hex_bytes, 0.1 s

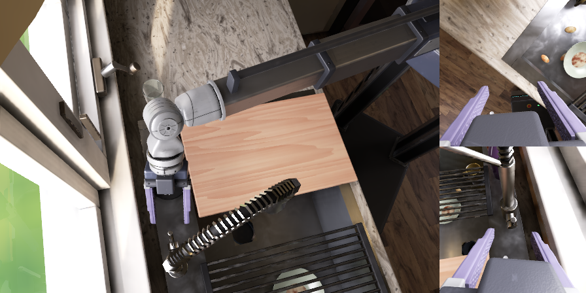R -44 739 110, 4 80 -60, -100 5 0, 60. L 566 786 -247, 0 100 0, -86 0 52, 80. Camera 887, 8 93 35, 100 -9 0

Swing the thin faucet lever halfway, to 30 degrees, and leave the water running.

7B380886280080080040080580087C800800800000
